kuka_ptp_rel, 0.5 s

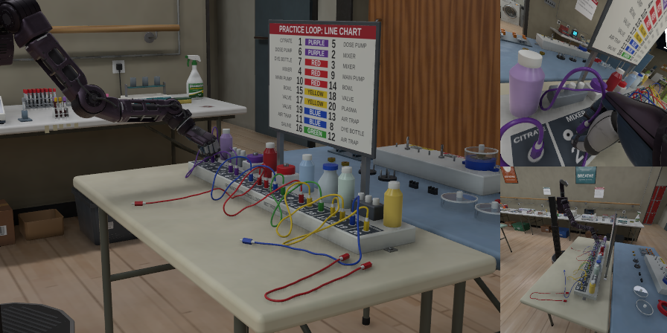R joints 17 26 18 60 -17 -54 77, 472 -543 66, 30 -8 -95, 6 -99 10, 11, tips 12 22 104, 13 56 105, 5 37 62, -8 34 55, -18 33 50. Torso joints 747. Base. Camera -1297 -1733 526, 84 50 -22, 51 -86 0

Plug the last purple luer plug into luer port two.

PTP_REL {A1 -4.98, A2 3.25, A3 -1.83, A4 2.92, A5 9.78, A6 7.28, A7 -10.08}
GRIP(10.9)
